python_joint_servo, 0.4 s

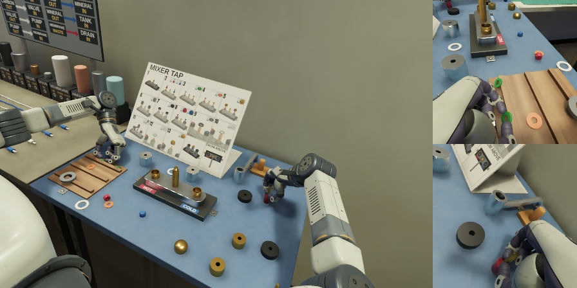R joints 63 42 -55 66 88 -64 -25, 674 -265 23, -9 11 -99, 76 65 0, 0, tips 17 36 106, 19 55 107, 6 44 64, -10 41 57, -22 41 52. L joints 66 36 -60 46 106 -110 -60, 532 298 8, -60 4 -80, -7 99 10, 5, tips 18 -32 106, 18 -61 108, 6 -44 68, -10 -41 60, -21 -40 54. Torso joints 640. Base. Camera 38 -308 576, 79 31 -53, 43 -89 12
right.servo_j([1.098, 0.735, -0.967, 1.157, 1.531, -1.122, -0.432])
right.gripper.move(0.000)
right.move_thumb(0.017, 0.036, 0.106)
right.move_index(0.019, 0.055, 0.107)
right.move_middle(0.006, 0.044, 0.064)
right.move_ring(-0.010, 0.041, 0.057)
right.move_little(-0.022, 0.041, 0.052)
left.servo_j([1.146, 0.625, -1.052, 0.801, 1.853, -1.918, -1.045])
left.gripper.move(0.005)
left.move_thumb(0.018, -0.032, 0.106)
left.move_index(0.018, -0.061, 0.108)
left.move_middle(0.006, -0.044, 0.068)
left.move_ring(-0.010, -0.041, 0.060)
left.move_little(-0.021, -0.040, 0.054)
torso.move(0.640)
base.move(0.000, 0.000, 0.000)

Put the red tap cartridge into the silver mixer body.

right.servo_j([1.144, 0.750, -0.965, 1.274, 1.499, -1.173, -0.299])
right.move_thumb(0.018, 0.042, 0.103)
right.move_index(0.020, 0.049, 0.104)
right.move_middle(0.006, 0.045, 0.063)
right.move_ring(-0.011, 0.043, 0.055)
right.move_little(-0.022, 0.042, 0.051)
left.servo_j([1.144, 0.626, -1.052, 0.804, 1.854, -1.917, -1.045])
left.gripper.move(0.002)
left.move_thumb(0.017, -0.033, 0.105)
left.move_index(0.019, -0.057, 0.107)
left.move_middle(0.006, -0.044, 0.067)
left.move_little(-0.021, -0.039, 0.055)
